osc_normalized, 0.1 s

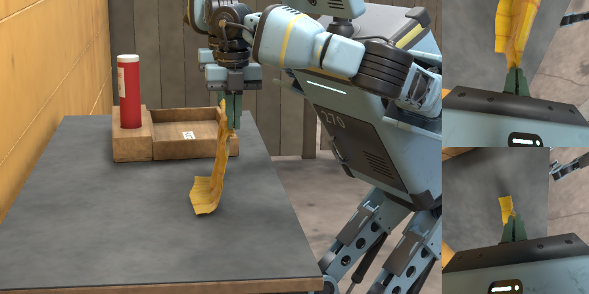R 463 -2 196, 1 0 -100, -94 35 -1, 3. L 539 197 195, 1 0 -100, -94 35 0, 3. Base. Camera 1214 1506 572, -42 -86 -28, -90 45 -1

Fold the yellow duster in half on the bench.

[-0.072, 0.026, -0.070, 0.000, 0.000, 0.000, 1.00, -0.075, 0.028, -0.066, 0.000, 0.000, 0.000, 0.90, 0.000, 0.000, 0.000]
